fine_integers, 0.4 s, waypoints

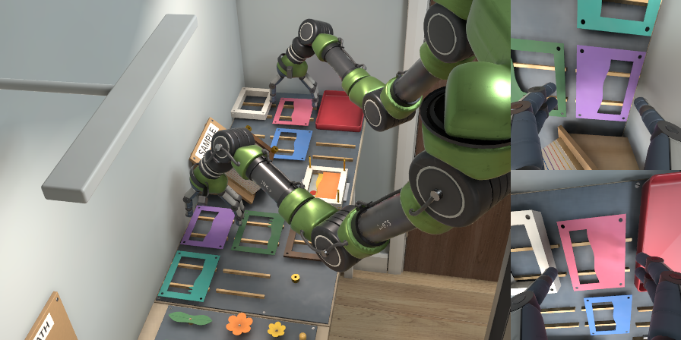R 522 -641 53, 0 0 -100, -100 -2 0, 113, tips 0 -65 145, 12 64 147, -12 65 146. L 615 -118 52, 0 0 -100, 100 2 0, 113, tips 0 66 146, 12 -64 147, -12 -64 147. Base. Camera 158 946 1128, 24 -74 -63, -97 -24 -8
52158,-64060,5317,-22370,22020,-14,11282,0,-6538,14539,1152,6444,14673,-1152,6463,14648,61514,-11813,5230,21998,22363,-29,11260,0,6564,14568,1151,-6417,14680,-1151,-6396,14679,0,0,0

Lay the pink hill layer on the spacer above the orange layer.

52286,-64094,1508,-22477,21918,16,11264,0,-6457,14539,1151,6425,14675,-1151,6449,14647,61512,-11808,5229,21999,22365,-30,11262,0,6481,14576,1151,-6426,14681,-1152,-6344,14677,0,7,1
